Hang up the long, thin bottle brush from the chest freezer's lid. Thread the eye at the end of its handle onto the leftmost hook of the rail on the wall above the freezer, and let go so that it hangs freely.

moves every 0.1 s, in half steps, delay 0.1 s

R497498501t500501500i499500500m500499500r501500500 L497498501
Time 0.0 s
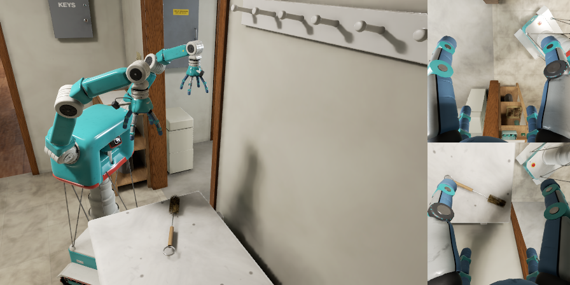C527 R440622500500600500529500596126t500427623i572500623m500572623r428500623e375600506 L481624634499600500470500404126t500573623i573500623m500427623r427500623e424600668

R506508496500496500500t500509500i491500500m500491500r509500500
R516526489497488501500t500512500i488500500m500488500r512500500e513514482
R529548480497480503500t500511499i489500499m500489499r511500499e521526468 L500496500
R540566474495474502500t500508499i490500499m500490499r510500499e530536458
R546580470494470504500t500506500i489500500m500489500r511500500e533542460
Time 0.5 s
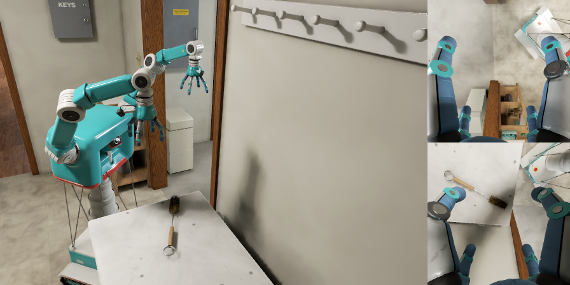C527 R446632496499600498516502599103t500442623i558500623m500558623r442500623e380605500 L481624634499600500470500404126t500573623i573500623m500427623r427500623e424600668

R547586468494466504500t500505500i488500500m500488500r512500500e534540469
R545588468494464504500t500505500i488500500m500488500r512500500e533536480
R541588468492462503500t500506500i488500500m500488500r512500500
R538588469492462503500t500508500i488500500m500488500r512500500
R535588472494462504500t500509500i495500500m500495500r505500500
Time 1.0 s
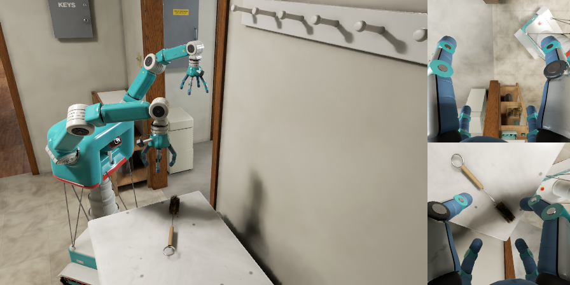C527 R459656487497600491482509598076t500451623i540500623m500540623r460500623e389616494 L481624634499600500470500404126t500573623i573500623m500427623r427500623e424600668

R532588473494464504500t500509500i495500500m500495500r505500500
R529588474492464503500t500511500i496500500m500496500r504500500
R525584474493464501500t500504500i492500499m500492499r508500499
R520584474494464504500t500514497i476500493m500476493r524500493
R517584477494464504500t500502500i497500500m500497500r503500500
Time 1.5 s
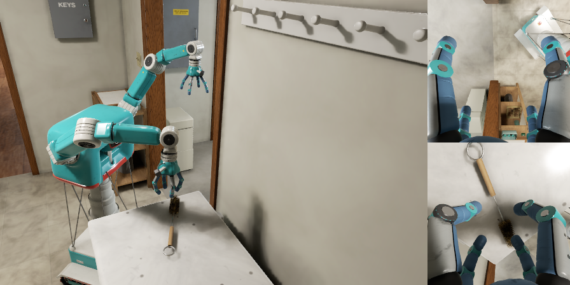C527 R466678480498599484453513587056t500462623i532500623m500532623r468500623e394624490 L481624634499600500470500404126t500573623i573500623m500427623r427500623e424600668

R514582478492462503500t500513497i489500496m500489496r511500496
R509578480493464501500t500497502i511500503m500511503r489500503e509524489
R506572481495470502500t500497501i510500502m500510502r490500502e509526491
R502562486497480503500e508530486
R501554487e506536481
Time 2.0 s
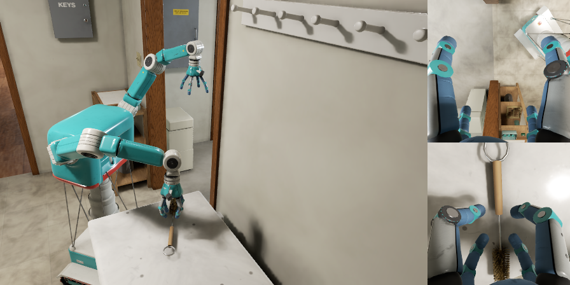C527 R470702474500598478427515567052t500467623i532500623m500532623r468500623e398634486 L481624634499600500470500404126t500573623i573500623m500427623r427500623e424600668

R500532491t500499500e502524486
R497512497
hold
hold
hold
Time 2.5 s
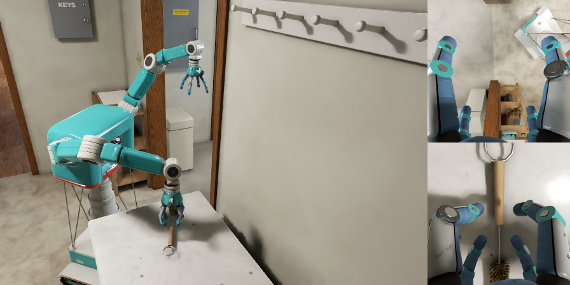C527 R470707473500598478427515566054t500466623i534500623m500534623r466500623e399638484 L481624634499600500470500404126t500573623i573500623m500427623r427500623e424600668

hold
hold
R497492501
hold
hold
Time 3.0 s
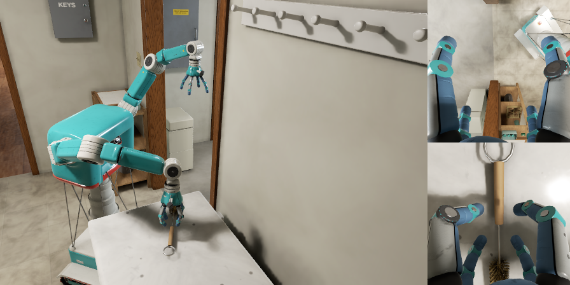C527 R470706473500598478427515567054t500466623i534500623m500534623r466500623e399637484 L481624634499600500470500404126t500573623i573500623m500427623r427500623e424600668

hold
R499518497499498497500t500505500i496500500m500496500r504500500
R498538495
R497546492t500505500i496500500m500496500r504500500
R497538492i496500499m500496499r504500499
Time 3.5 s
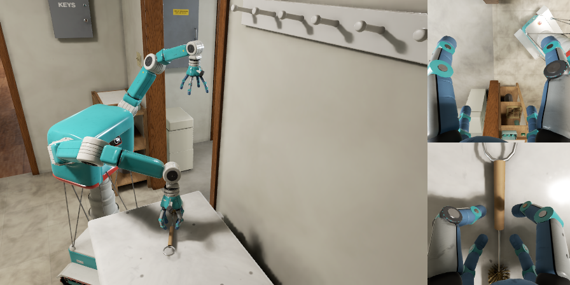C527 R470713472501597477427516566046t500471623i530500623m500530623r470500623e399640483 L481624634499600500470500404126t500573623i573500623m500427623r427500623e424600668

R498526495t500511497i484500495m500484495r516500495
R497514497t500503499i496500499m500496499r504500499
R498506499t500509497i488500496m500488496r512500496
Rt500495502i506500503m500506503r494500503
hold
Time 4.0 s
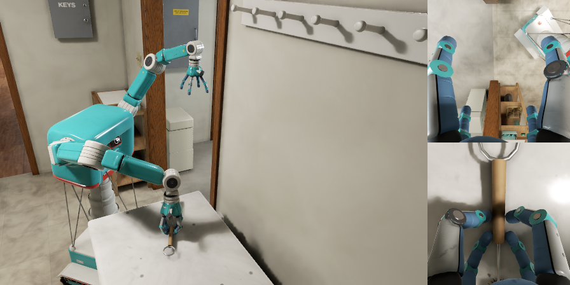C527 R470718471502597477427516566028t500479621i520500620m500520620r480500620e400642482 L481624634499600500470500404126t500573623i573500623m500427623r427500623e424600668

Rt500500502i502500503m500506503r494500503
Ri497500501
Rt500505500i495500500
Rt500505500i495500500
Rt500502500i499500500m500498500r502500500
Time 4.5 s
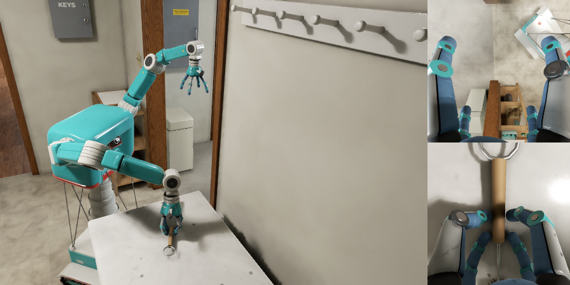C527 R469717471502597477427516566033t500480623i521500623m500526623r474500623e400642482 L481624634499600500470500404126t500573623i573500623m500427623r427500623e424600668

Rt500508496i488500495m500486495r514500495
Rt500503500i497500500m500496500r504500500
Rt500499501i501500501m500497501r503500501
Rt500504498i493500497m500495498r505500498
Rt500515491i477500486m500479488r522500488
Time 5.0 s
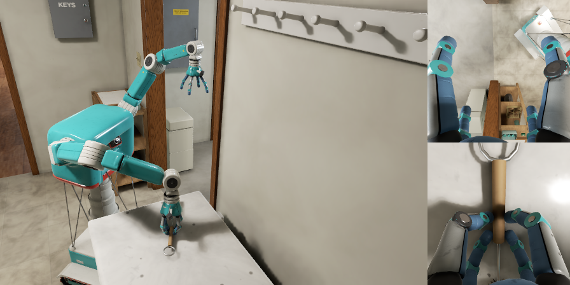C527 R469717471502597477427516566023t500482623i518500623m500519623r481500623e400642482 L481624634499600500470500404126t500573623i573500623m500427623r427500623e424600668

Rt500523485i467500476m500469478r531500478
Rt500520487i471500479m500474482r527500482
Rt500519488m500475484r525500484
Rt500519488i470500479r525500484
Rt500520487i469500477m500474482r526500482
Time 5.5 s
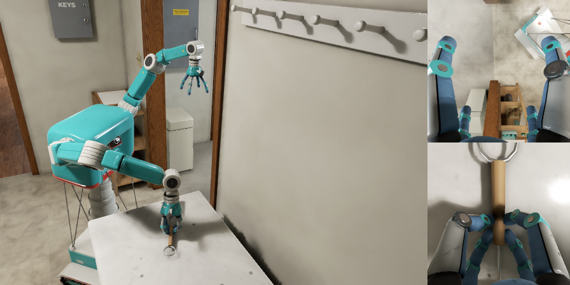C527 R469718471502597477427517566018t500485621i516500621m500516620r484500620e400642482 L481624634499600500470500404126t500573623i573500623m500427623r427500623e424600668

R500492500
R499476502
R499456502500498500500
R504432502499494497500
R508416501498490495500i468500476m500473482
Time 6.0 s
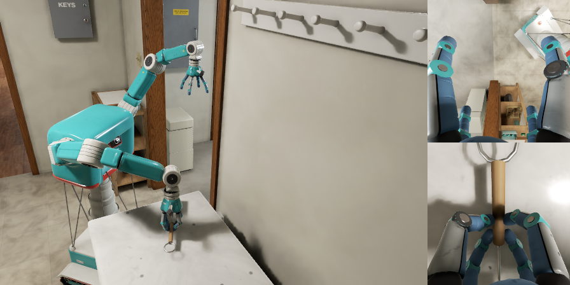C527 R470709471503597477425517564017t500485621i515500621m500516620r484500620e398639483 L481624634499600500470500404126t500573623i573500623m500427623r427500623e424600668

R514412502494482489500
R521414503492474483500
R523424503491470481500
R523430503492470479500
R521438503492470479500
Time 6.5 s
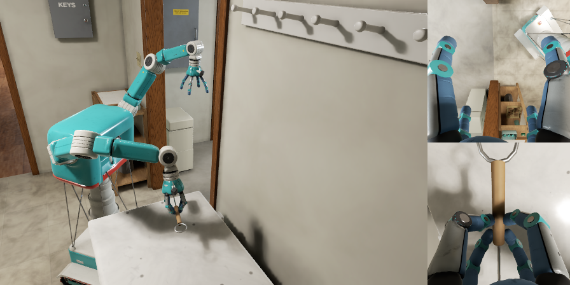C527 R476688472523594473417533545017t500485621i515500621m500516620r484500620e392630482 L481624634499600500470500404126t500573623i573500623m500427623r427500623e424600668

R521442503492470479500t500521487i468500475m501474483r526500483
R520448505494470480500
R519452506494472480500e475486491
R521458507493472477500
R521464507494472475500
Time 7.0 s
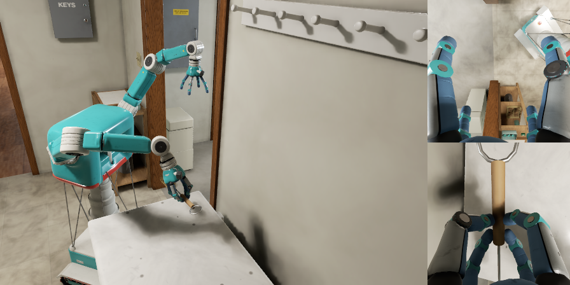C527 R483675473548585476417552518017t500485621i515500621m500516621r484500620e385627479 L481624634499600500470500404126t500573623i573500623m500427623r427500623e424600668

R519466506495472476500
R518464508495472478500t500520487m501475484r525499484
R519464511495474478500m501475484r525499484
R518462513494474475500m501475484r525499484
R517462512494474473500m501474484r525499484
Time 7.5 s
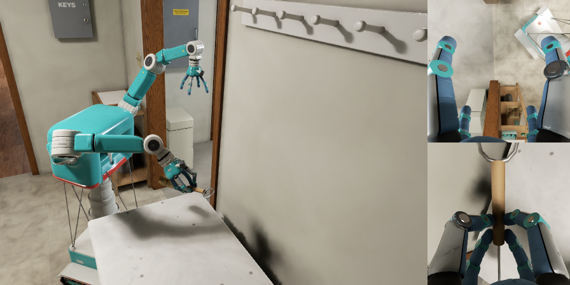C527 R489666476570571487428570495017t500485621i515500621m500516621r484500620e380628475 L481624634499600500470500404126t500573623i573500623m500427623r427500623e424600668

R518462514496472474500m501474483r525499484
R518462514496474474500i468499474m501474483r525499484
R519462517494474473500i468499474m502475483r525499484
R517462521494476473500m502475484r525499485
R516460523494476473500m502475484r525499485
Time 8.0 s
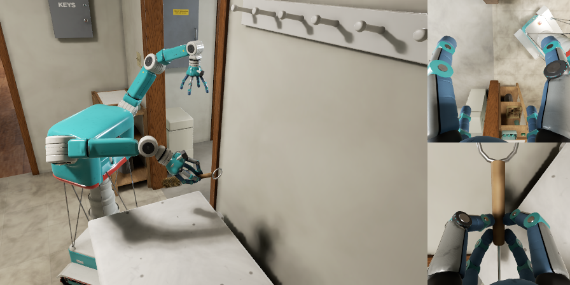C527 R495656480586551503451584476017t500485621i515500621m500516621r484500621e377632470 L481624634499600500470500404126t500573623i573500623m500427623r427500623e424600668

R514462524495476472500m502475484r525499485
R514462524495476472500i468499475m502475484r525499485
R515462526495478472500i468499475m502475484r524499485
R516462529495478472500i468499475m502475485r524499485
R514464533493480471500i469499475m502476485r524499485
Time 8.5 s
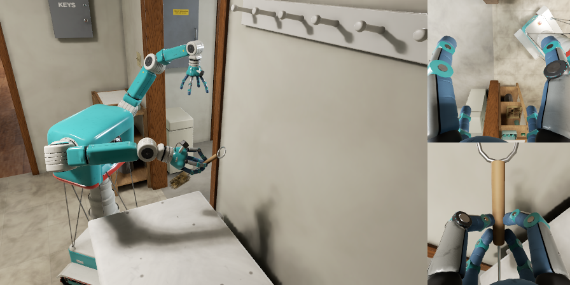C527 R499646487594528520481591464017t500485621i515500621m500516621r484500621e378638467 L481624634499600500470500404126t500573623i573500623m500427623r427500623e424600668

R513466534494480469500i469499475m502476485r524499485
R512466538492480468500i469499475m502476485r523499485
R512468538492482468500i469499475m502476485r523499486
R510468542491484467500i469499475m502476485r523499486
R509468543491484467500i469499475m502476485r523499486
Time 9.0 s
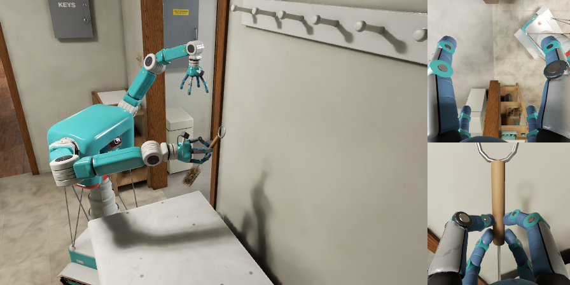C527 R503637498594502535514589458017t500485621i515500621m500516621r484500621e383651465 L481624634499600500470500404126t500573623i573500623m500427623r427500623e424600668

R507464547489486466500i469499475m502476485r523499486
R506462551488488468500i469499475m502476485r523499486
R504456554488488468500i469499475m503476485r523499486
R502454554488490468500i469499475m503477485r523499486
R502460545488492473500i469499475m503477486r523499486
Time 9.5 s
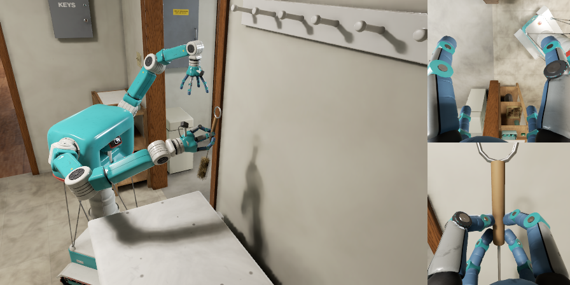C527 R505627511586480546543576452017t500485621i515500621m500516621r484500621e394665470 L481624634499600500470500404126t500573623i573500623m500427623r427500623e424600668

R501466538490494478500i469499475m503477486r522499487
R498480523495498487500i469499474m503477485r523499486
R496490509498500495500i469499474m503477485r523499486
Rt501520487i469499474m503477486r522499486
Rt501520487i468499474m503477486r523499486
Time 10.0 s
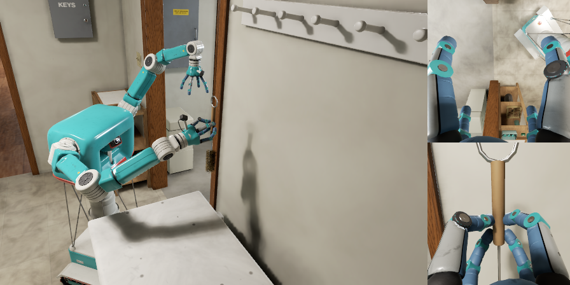C527 R505623516583473549552569450017t500485621i515500621m500516621r484500621e398669473 L481624634499600500470500404126t500573623i573500623m500427623r427500623e424600668

Rt501520487i468499474m503477486r523499486
Rt501520487i468499474m503477486r523499487
R497494501t501520487i468499474m503477486r522499487 L496496500
R497488501t501520487i468499474m503477486r522499487e499492502 L496490500e506498507
R497480501t501520487i468499474m503477486r522499487e501484503 L497480501e510492513
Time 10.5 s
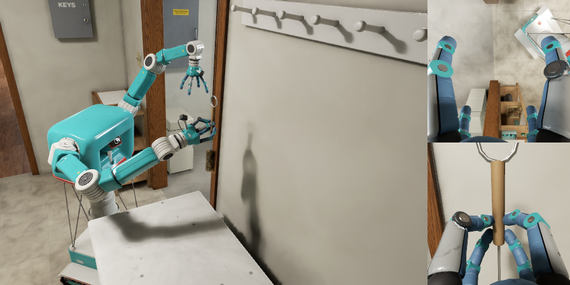C527 R505622516583474549552569450017t500485621i515500621m500516621r484500621e398668473 L480623634499600500470500404126t500573623i573500623m500427623r427500623e424600668

R497472503498500499500t501520487i468499474m503477486r522499487e500478504 L497472503e510486513
R497466503t501520487i468499474m503477487r522499487e502474505 L497468503e509480510
R497460501t501520487i468499474m503477487r522499487e501468507 L497462501e509474509
R497454501t501520487i468499473m503477486r522499487e501462507 L498454499e508468506
R497446501t501520487i468499473m503477486r522499487e501456507 L497446501e508466501
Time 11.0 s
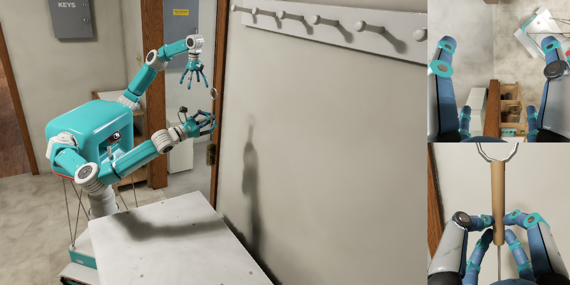C527 R505613516583474550552568449017t500485621i515500621m500516621r484500621e398660475 L480614634499600500470500404126t500573623i573500623m500427623r427500623e427594670

R497442501t501520487i468499473m503477486r522499487e503454508 L497442501e509466495
R497444501t501520487i468499473m503478486r521499487e501454507 L498446499e506464496
R497452501i468499474m504478487r521499488e499458506 L499452502e504462500
R498454499t501520487i468499474m504478487r521499488e500458504 L497452501e502460501
R498450499i468499474m504478487r521499488e500456504 L497452501e499456497
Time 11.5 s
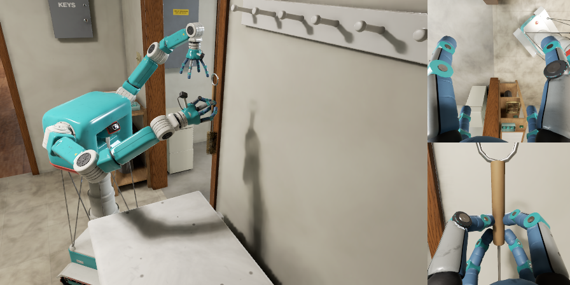C527 R505599516583474550552569449017t500485621i515500621m500516621r484500621e398648477 L480601634499600500470500405126t500573623i573500623m500427623r427500623e429583669

R497450501t501520487i468499473m504478487r521498488e502456505 L498452499e497456497
R497452503t501520487i468499473m504478487r521498488e500458504 L498452499e499456497
R499454502t501520487i468499473m504478487r521498488e500458504 L497452501e498456499
R498452499t501520487i468499473m504478487r521498488e500458504 L497452501e498456499
R498452499t501520487i468499473m504478487r521498488e500456504 L499452502e499456497
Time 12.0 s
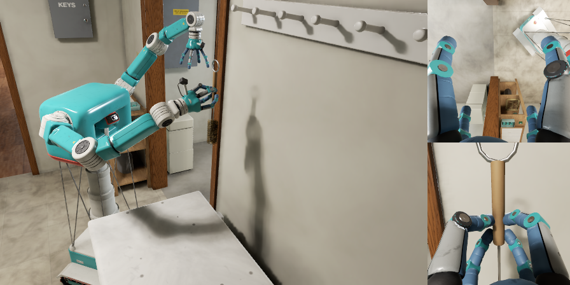C527 R505587516583474550552568449017t500485621i515500621m500516621r484500621e398636478 L480588634499600500470500405126t500573623i573500623m500427623r427500623e428571668

R497452501t501520487i468499473m504478487r521498488e501456503 L499452502e497456497
R497454501t501520487i468499473m504478487r521498488e501458503 L497454501e499458502
R497452501t501520487i468499473m504478487r521498488e501458503 L497454501e499458502
R497452501t501520487i468499473m504478487r520498488e501458503 L497452501e499456497
R497454501t501520487i468499473m504478487r520498489e501458503 L498454499e500458500
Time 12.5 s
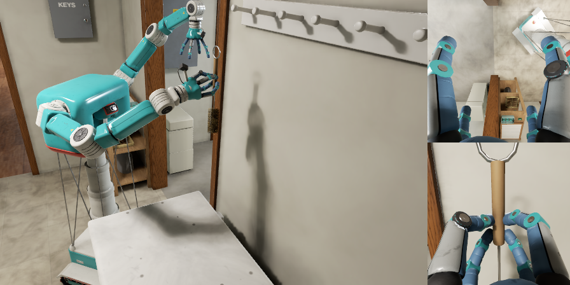C527 R505575516583474550552569449017t500485621i515500621m500516621r484500621e398624479 L481576634499600500470500405126t500573623i573500623m500427623r427500623e428559668

R497454501t501520487i468499472m504478487r520498488e501458503 L498454499e501458503
R497450501t501520487i468499472m504478487r520498488e501456503 L497450501e497454497
R497450501t501520487i468499473m504478488r520498489e501456503 L497450501e497454497
R497454501t501520487i468499472m504478487r520498489e499456502 L497454501e501458503
R497454501t501520487i468499472m504478487r520498489e500456500 L497454501e500458500
